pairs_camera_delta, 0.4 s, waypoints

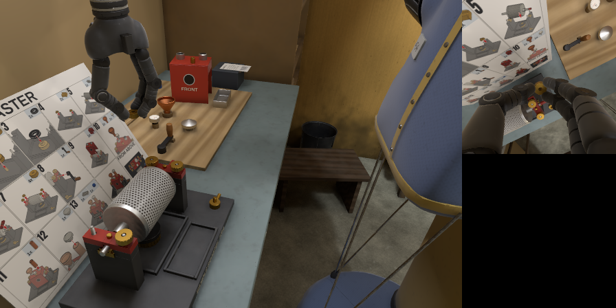R -203 -94 651, 1 82 58, 74 -39 55, 12, tips 0 -18 176, 15 16 178, -15 16 178. Camera 1293, 3 -84 -55

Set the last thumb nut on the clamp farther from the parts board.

position x=+2 y=+44 z=-65 rotation rx=+0.2 ry=-24.3 rz=-16.1 grip=-12 thumb thumb_x=+0 thumb_y=+8 thumb_z=-3 index index_x=+0 index_y=-5 index_z=-1 middle middle_x=+0 middle_y=-6 middle_z=-2
